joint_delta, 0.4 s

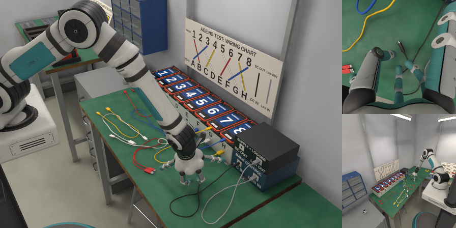R joints 40 48 100 40 28 46, 549 -309 51, 31 13 -94, -47 -84 -28, 29, tips 0 -23 147, 111 -36 131, 13 18 147, -13 18 147, -113 -37 129. Torso joints 737. Base. Camera 74 -950 861, 42 71 -57, 85 -52 -1

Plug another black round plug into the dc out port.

R540523517802542444503t500499500i503499497m500500500r499501500l500500500 B500500500
